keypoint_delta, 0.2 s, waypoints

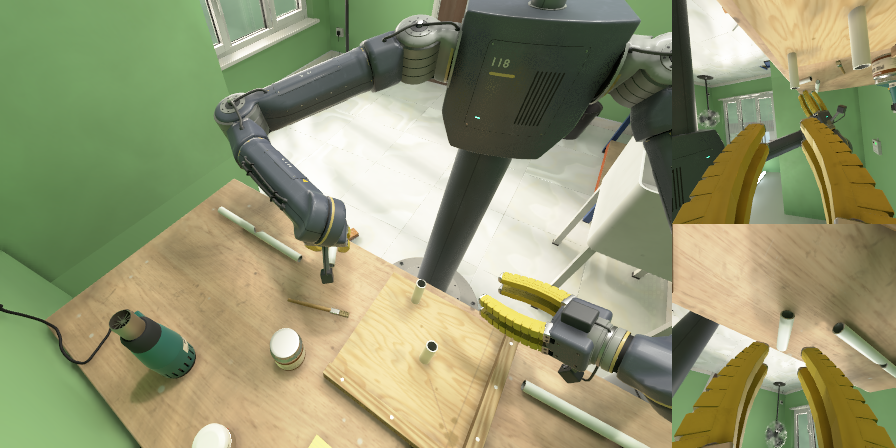R -38 621 460, 3 90 44, -100 0 8, 40. L 267 519 260, -61 37 70, -75 0 -66, 43. Camera 694, -3 77 64, 100 4 0

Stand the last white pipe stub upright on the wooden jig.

R499515497498496509508496511 L500500500504500503497500497
